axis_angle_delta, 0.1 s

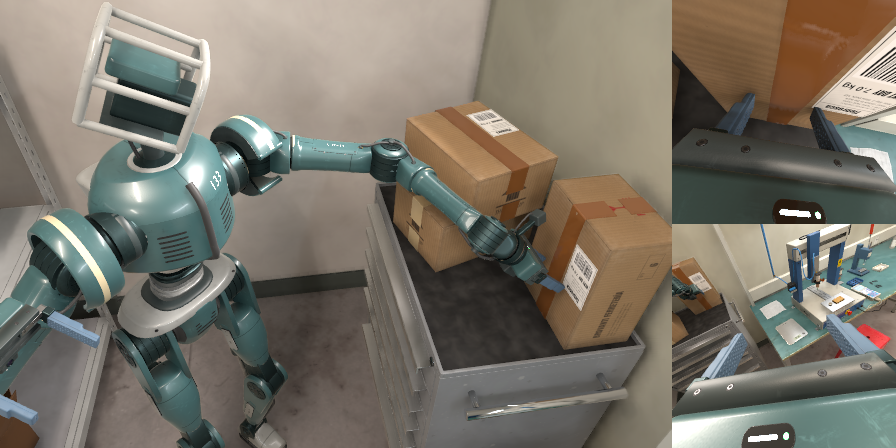R 292 -359 355, 88 34 -34, 37 -93 4, 110. L 693 457 130, 54 56 -63, 73 -69 1, 77. Camera 813 -432 938, -47 59 -65, 79 62 -1

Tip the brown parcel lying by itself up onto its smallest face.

right position: 0.0 0.0 0.0
left position: -0.4 -0.3 0.6; rotation: 0.10 -0.92 -0.38 0.2
